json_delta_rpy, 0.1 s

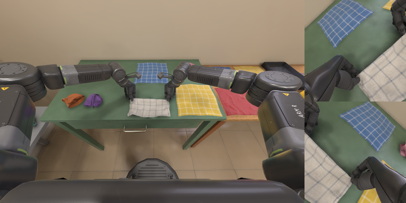R 500 -98 882, -43 6 -90, 89 19 -42, 0, tips 15 40 124, 22 50 126, 8 50 126, -12 47 122, -28 49 109. L 499 125 883, -44 -5 -90, -89 20 42, 0, tips 15 -37 124, 20 -51 126, 5 -50 125, -13 -47 122, -28 -49 109. Base. Head 0 52. Camera 76 0 1414, 60 0 -80, 0 -100 0

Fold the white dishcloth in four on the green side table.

{"right": {"position": {"x": 1.0, "y": -0.4, "z": -0.1}, "rotation": {"roll": -0.2, "pitch": 0.0, "yaw": 0.0}}, "left": {"position": {"x": 1.4, "y": 0.0, "z": 0.0}, "rotation": {"roll": 0.2, "pitch": 0.0, "yaw": 0.0}}}
